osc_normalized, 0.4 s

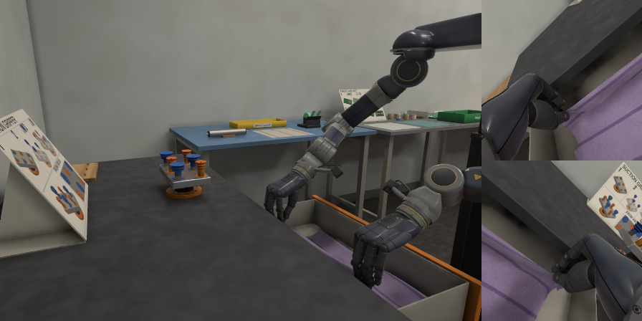R 575 -164 826, 23 2 -97, 97 11 23, 0, tips 15 36 124, 24 46 124, 4 46 125, -13 47 121, -27 49 109. L 552 131 830, 24 -3 -97, -97 10 -24, 0, tips 13 -38 125, 18 -52 126, 3 -52 126, -13 -47 122, -27 -48 109. Base. Camera 1007 571 1213, -39 -89 -25, -92 40 0

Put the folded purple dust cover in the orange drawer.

[-0.159, -0.003, -0.061, -0.030, 0.251, -0.009, 1.00, 0.000, 0.000, 0.000, 0.000, 0.000, 0.000, 0.000, 0.000, 0.000, 0.000, 0.000, 0.000, 0.000, 0.000, 0.000, -0.164, 0.000, -0.065, 0.034, 0.257, 0.002, 1.00, 0.000, 0.000, 0.000, 0.000, 0.000, 0.000, 0.000, 0.000, 0.000, 0.000, 0.000, 0.000, 0.000, 0.000, 0.000, 0.000, 0.000, 0.000]
